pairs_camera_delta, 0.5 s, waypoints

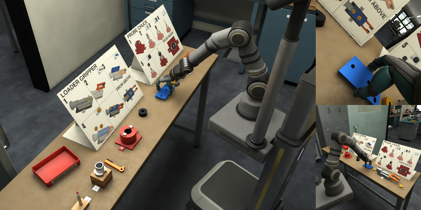R 34 -73 1621, 0 74 67, -88 -31 35, 53, tips 13 3 105, 18 68 105, 4 69 105. Base. Camera 1048, 1 -74 -67

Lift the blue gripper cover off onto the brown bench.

position x=+0 y=+3 z=+3 rotation rx=+0.0 ry=+0.0 rz=+0.1 grip=-15 thumb thumb_x=+0 thumb_y=+9 thumb_z=+0 index index_x=+0 index_y=-6 index_z=+0 middle middle_x=+0 middle_y=-3 middle_z=+0 | base forward=+0 left=+0 turn_left=+0.0
